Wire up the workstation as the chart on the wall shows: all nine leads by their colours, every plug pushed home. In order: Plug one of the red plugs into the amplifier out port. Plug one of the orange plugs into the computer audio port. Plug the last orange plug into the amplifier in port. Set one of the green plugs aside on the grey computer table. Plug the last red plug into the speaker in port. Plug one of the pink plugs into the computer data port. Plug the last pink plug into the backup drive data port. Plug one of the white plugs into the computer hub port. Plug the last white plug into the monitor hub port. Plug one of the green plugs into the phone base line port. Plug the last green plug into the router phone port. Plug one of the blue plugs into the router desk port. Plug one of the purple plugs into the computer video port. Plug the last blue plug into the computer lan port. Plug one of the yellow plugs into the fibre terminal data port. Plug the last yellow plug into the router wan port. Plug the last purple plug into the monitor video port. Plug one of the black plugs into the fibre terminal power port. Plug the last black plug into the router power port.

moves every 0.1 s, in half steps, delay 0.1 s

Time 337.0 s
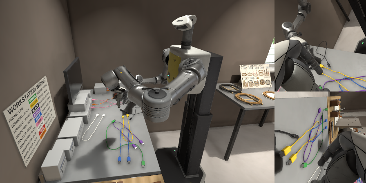C525 R481664549429567477531500405018t515526634i517575635m507547580r489543571e577640630 L480625466492600504454500411019t515474634i516424635m507453580r489457571e523573375

hold
hold
hold
R501498496
hold
hold
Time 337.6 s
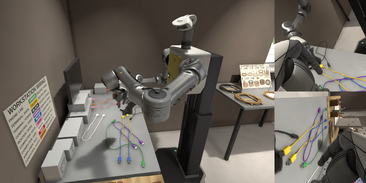C525 R481664549429567477530500405018t515526634i517575635m507547580r489543571e577640630 L480625466492600504454500411019t515474634i516424635m507453580r489457571e523572375

hold
R502498500500498500500e482478527
Re458442565
R502500500e440414584
Re428404579
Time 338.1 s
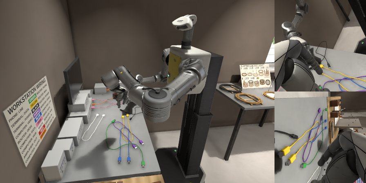C525 R481664549429567477531500405018t515526634i517575635m507547580r489543571e572634636 L480625466492600504454500411019t515474634i516424635m507453580r489457571e523572375

Re425404566
Re422404553
Re421408539
Re421412527
Re423418517
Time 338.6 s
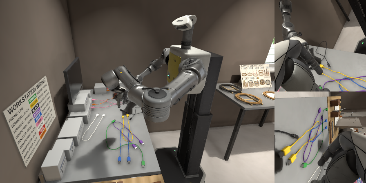C525 R481664549429567477531500405019t515526634i517575635m507547580r489543571e552609653 L480625466492600504454500411019t515474634i516424635m507453580r489457571e523572375

Re427426507
Re434436501
Re447450497
Re462466496
R505498497e470474496
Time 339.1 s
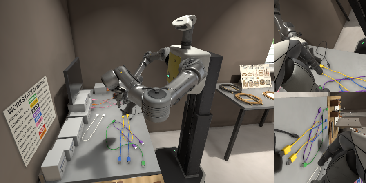C525 R481664549429566477531500405019t515526634i517575635m507547580r489543571e534589655 L480625466492600504454500411019t515474634i516424635m507453580r489457571e523572375

Re471476494
Re473476494
Re475478495
Re475480493
Re480482496
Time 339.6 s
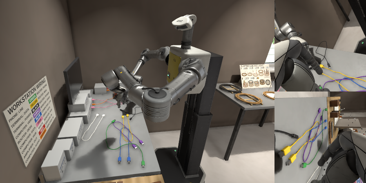C525 R481664549429566476531500405019t515526634i517575635m507547580r489543571e529583654 L480625466492600504454500411019t515474634i516424635m507453580r489457571e523573375

hold
hold
hold
hold
R503496496
R506492489496500499500
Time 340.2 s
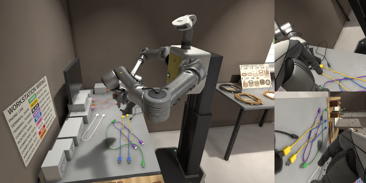C525 R481664549429567477531500405019t515526634i517575635m507547580r489543571e528582654 L480625466492600504454500411019t515474634i516424635m507453580r489457571e523572375

R513486478492498498500
R515480468488496498500
R515470458484494497500
R516460450480494496500
R513450446476496497500
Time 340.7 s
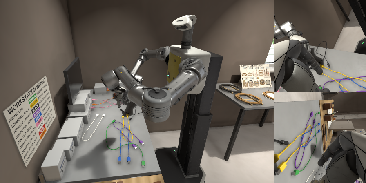C525 R484660542431566469533491406019t515526634i517575635m507547580r489543571e526583653 L480625466492600504454500411019t515474634i516424635m507453580r489457571e523572375

R505440444472500498500e490522490
R495434444469504500500e484522489
R480432451469510502500e480520486
R468430457469514502500e481522482
R454432466471520502500e483522484
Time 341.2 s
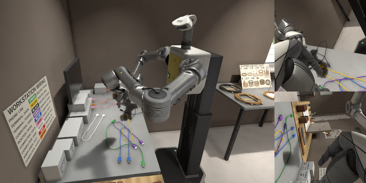C525 R483643527432558455532467411019t515526634i517575635m507547580r489543571e524589650 L480625466492600504454500411019t515474634i516424635m507453580r489457571e523573375

R443440478475526501500e481524482
R432454492482532498500e483526482
R428474503489536496500e484528480
R425494515497540493500e484528478
R430516524506540491500e486530479
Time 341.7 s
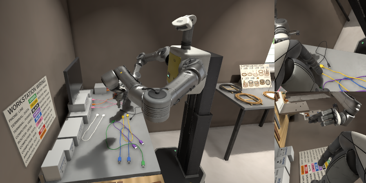C525 R466629523423552462508450414019t515526634i517575635m507547580r489543571e519594646 L480625466492600504454500411019t515474634i516424635m507453580r489457571e523573375

R439536530515536487500e486528479
R450552535520532484500e488526481
R464562535524526481500e488522481
R479568534529522477500e487520483
R492568531530516475500e488520481
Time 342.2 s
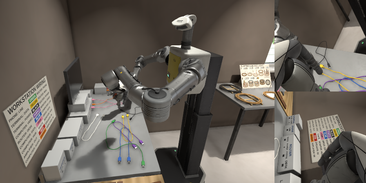C525 R450641532425566493476463410019t515526634i517575635m507547580r489543571e516600641 L480625466492600504454500411019t515474634i516424635m507453580r489457571e523572375

R503564527527510477500e489516483
R512558523525506479500e489512485
R514548519522504480500e488508487
R513538515518502483500e490506488
R512526509513500488500e492504490
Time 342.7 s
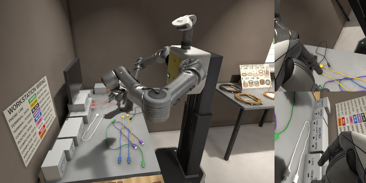C525 R451658540441579517463492407019t515526634i517575635m507547580r489543571e514604637 L480625466492600504454500411019t515474634i516424635m507453580r489457571e523572375

R509514504507500493500e493502494
Re495500497
hold
hold
hold
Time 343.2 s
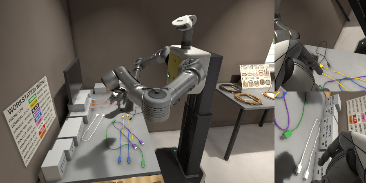C525 R452662542445581522463500407019t515526634i517575635m507547580r489543571e513604636 L480625466492600504454500411019t515474634i516424635m507453580r489457571e523572375

R493484496500514498500
R480472490500528498500
R467474483498540500500
R459482479498548500500
R457492479500552498500
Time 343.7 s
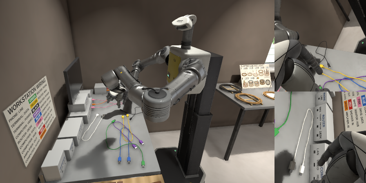C525 R446658539454582535439500421019t515526634i517575635m507547580r489543571e506610626 L480625466492600504454500411019t515474634i516424635m507453580r489457571e523572375

R461504482500552498500
R467514483500552500500
R472524486500552500500e475542415
R476530489500552502500e481538416
R479534492500552502500e486536418
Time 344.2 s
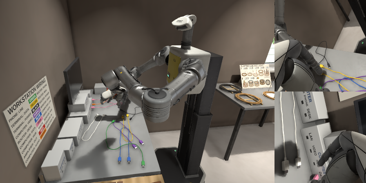C525 R437663536478583551409501459019t515526634i517575635m507547580r489543571e499621605 L480625466492600504454500411019t515474634i516424635m507453580r489457571e523572375

R481536492500552500500
R481538492500550500500
R483540494500548502500
R485538495500542502500
R489534496500534502500
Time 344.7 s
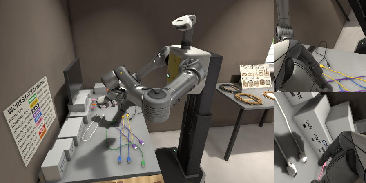C525 R433673534501584555400501500019t515526634i517575635m507547580r489543571e498628588 L480625466492600504454500411019t515474634i516424635m507453580r489457571e523572375

R490528498500526502500
R496516499500514502500
hold
hold
hold
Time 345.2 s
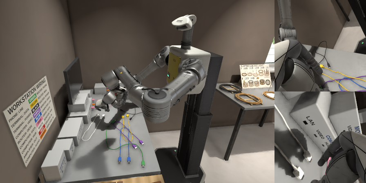C525 R432678533509584554401500515019t515526634i517575635m507547580r489543571e498631578 L480625466492600504454500411019t515474634i516424635m507453580r489457571e523572375

hold
hold
R499498504
hold
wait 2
R502526500
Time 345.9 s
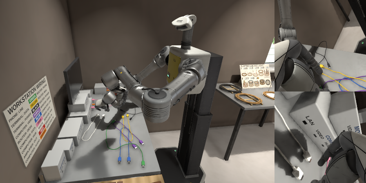C525 R431678534509584554401500515019t515526634i517575635m507547580r489543571e498631579 L480625466492600504454500411019t515474634i516424635m507453580r489457571e523572375

R502550500498498500500e506508491
R502554500e506508491
R502544502e506508491
R504532503500500502500
R502520500
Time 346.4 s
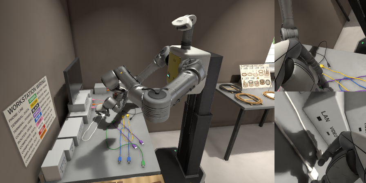C525 R432690534509584554401501515019t515526634i517575635m507547580r489543571e500633577 L480625466492600504454500411019t515474634i516424635m507453580r489457571e523572375

hold
R502502500
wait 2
Rt501504500i500498500
Rt501505500i500496500
Rt501505500
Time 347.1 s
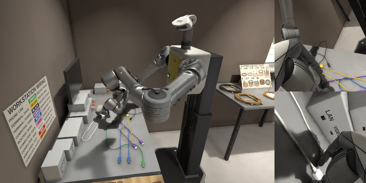C525 R431691533508584554401500515018t515527634i516575635m507547580r489543571e501634576 L480625466492600504454500411019t515474634i516424635m507453580r489457571e523572375

Rt501504500i500496500
Rt500503500i500495500
Rt500503500
Rt501503500i501494500
Rt501504500i501494500
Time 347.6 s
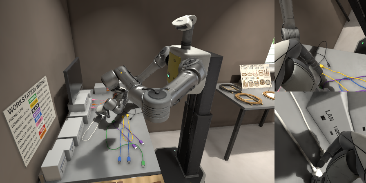C525 R431691533508584554401500515009t516534634i516572636m507546580r489543571e501634576 L480625466492600504454500411019t515474634i516424635m507453580r489457571e523572375

Ri501494500
Rt501504500i501493499
Rt500504499i501492498
Rt501514495i503483494m500500497r500500497
Rt502523491i504475490
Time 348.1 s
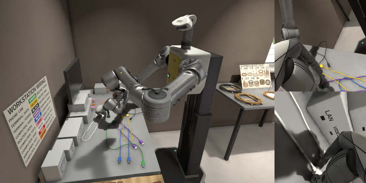C525 R431691533508584554401500515005t516536635i516568636m507547580r489543571e501634576 L480625466492600504454500411019t515474634i516424635m507453580r489457571e523572375

Rt503525490i505475490m500500496r500500497
R502500502t503525490i505475490m500500497r500500497
Rt502525490m500500497r500500497
Rt503524490m500500497r500500497
Rt503524490i495475489m500500497r500501497
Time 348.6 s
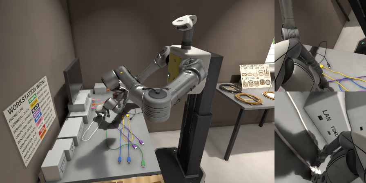C525 R431690534507584554401499515002t516538634i527565636m507547574r489543566e500633576 L480624466492600504454500411019t515474634i516424635m507453580r489457571e523572375

Rt502524491i494477490m500500497r500501497
Rt503524491m500500497r500501497
Rt502525491i498476490m500500497
Rt502525490i503475489m500501498r500501498
Rt502525490m500501498
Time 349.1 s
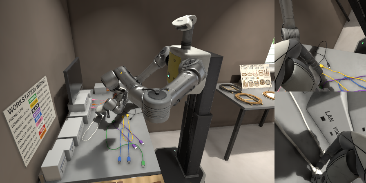C525 R431691533508584554401500515004t516536634i517565635m507547570r489545562e501634576 L480625466492600504454500411019t515474634i516424635m507453580r489457571e523573375

Rt501525490m500501499r500502499
Rt500525490m500501499
Rt500518494i501482493
Rt500505499i500495499r500499500
Rt500499500i500501500m500499501
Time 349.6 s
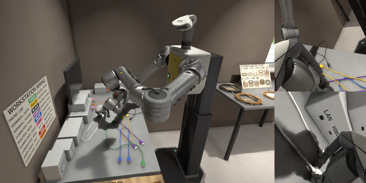C525 R431691534508584554401499515004t516536634i520565635m507549568r489547560e501634576 L480625466492600504454500411019t515474634i516424635m507453580r489457571e523572375

Ri500501500
Ri500502500
Rt500501499
Rt500498499i501505500
Rt499494499i500510500m500500504r500499504
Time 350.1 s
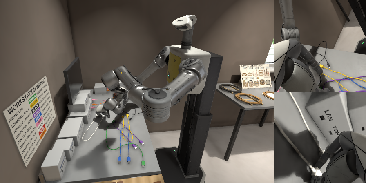C525 R431691534508584554401500515007t516533634i519566635m507548569r489546560e501634576 L480625466492600504454500411019t515474634i516424635m507453580r489457571e523572375

Rt498491500i498513501m500500506r500498506
Rt499494500i498513501m500499508r500498508
Rt500498501i497511501m500500506r500499506
Ri497507500m500500505r500500504
R502496502r500500503
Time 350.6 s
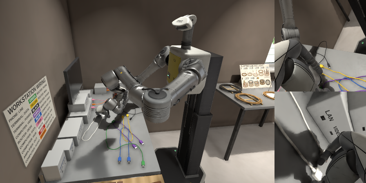C525 R431691533508584554401500515021t514525634i517578635m507547577r489543569e501634576 L480625466492600504454500411019t515474634i516424635m507453580r489457571e523572375

R502480502i498501500
R502462502i500495501
R502450500i501493500
R502446502
R502454502
